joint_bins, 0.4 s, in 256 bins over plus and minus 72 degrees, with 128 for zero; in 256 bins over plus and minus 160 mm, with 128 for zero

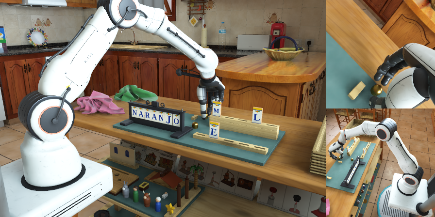R joints 17 35 85 28 37 -69, 768 -129 36, 1 0 -100, 97 25 1, 37, tips 21 37 176, 33 96 177, 9 96 178, -14 57 94, -31 55 85. Torso joints 395. Camera -351 -650 425, 79 54 -29, 56 -83 -1

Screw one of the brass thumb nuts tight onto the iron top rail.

128 128 128 128 128 128 54 128 131 128 128 126 128 128 123 128 128 128 128 128 128 128 128
